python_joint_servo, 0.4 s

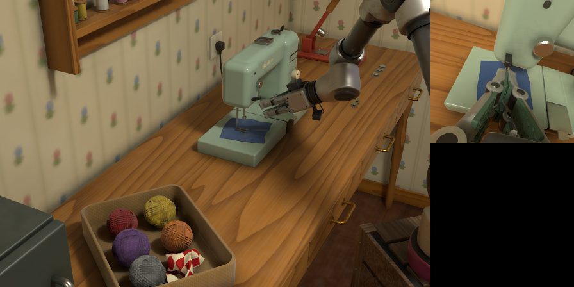R joints 92 41 100 103 40 -135, 402 -765 908, 61 -62 -50, -71 -70 0, 0. Camera 995 695 1678, -25 -83 -49, -96 29 0
arm.servo_j([1.610, 0.717, 1.740, 1.802, 0.702, -2.363])
arm.gripper.move(0.000)

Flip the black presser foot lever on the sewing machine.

arm.servo_j([1.625, 0.709, 1.765, 1.805, 0.715, -2.383])
